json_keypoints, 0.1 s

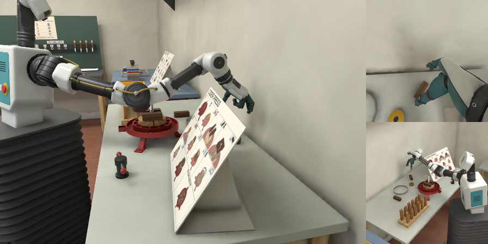R 524 -713 155, 28 25 -93, 39 -91 -13, 96, tips 15 -10 124, 24 103 125, 7 103 125, -10 40 66, -22 39 60. Base. Camera -438 -1177 454, 75 58 -33, 61 -79 0
{"arm": {"points": [490.3, -742.6, 265.9, 501.2, -659.6, 162.2, 546.2, -765.4, 147.1], "thumb": [15.2, -9.7, 123.8], "index": [23.9, 103.1, 125.2], "middle": [6.6, 103.3, 125.4], "ring": [-10.2, 40.5, 65.9], "little": [-21.6, 39.0, 59.9]}, "base": [0.0, 0.0, 0.000]}

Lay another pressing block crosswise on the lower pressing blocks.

{"arm": {"points": [477.7, -733.6, 229.2, 499.3, -657.2, 122.2, 534.3, -767.4, 113.4], "thumb": [15.2, -10.2, 123.7], "index": [23.7, 102.3, 125.3], "middle": [6.5, 103.1, 125.4], "ring": [-10.2, 40.6, 66.1], "little": [-21.4, 39.0, 59.9]}, "base": [0.2, 0.1, 0.001]}
